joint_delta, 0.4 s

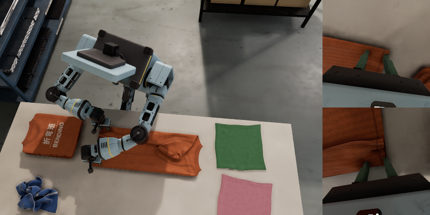R joints 99 18 -88 113 -107 93 -105, 376 -19 842, 0 -1 -100, 34 -94 0, 41. L joints 107 11 -90 63 82 -84 72, 599 58 840, 0 -1 -100, 33 -94 1, 41. Torso joints 408. Base. Camera 780 651 2418, -40 -22 -89, -44 90 -3

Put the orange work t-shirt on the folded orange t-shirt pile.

R496500495497494496498500 L495497500492500501495500 B500500500
